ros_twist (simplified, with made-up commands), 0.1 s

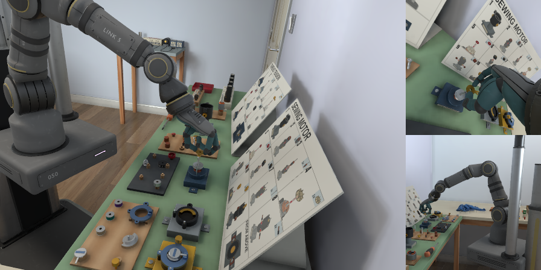R 537 120 79, 0 0 -100, 99 13 0, 8, tips 15 24 90, 15 53 91, 5 37 56. Base. Camera 813 -361 411, -44 78 -45, 84 53 9

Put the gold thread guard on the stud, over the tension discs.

twist: {linear: {x: -0.002, y: 0.001, z: -0.054}, angular: {x: 0.00, y: 0.00, z: -0.10}}
gripper: {position: 0.004}
thumb: {thumb_x: 0.000, thumb_y: 0.000, thumb_z: 0.000}
index: {index_x: 0.000, index_y: 0.000, index_z: 0.000}
middle: {middle_x: 0.000, middle_y: 0.000, middle_z: 0.000}
cmd_vel: {linear: {x: 0.000, y: 0.000}, angular: {z: 0.00}}
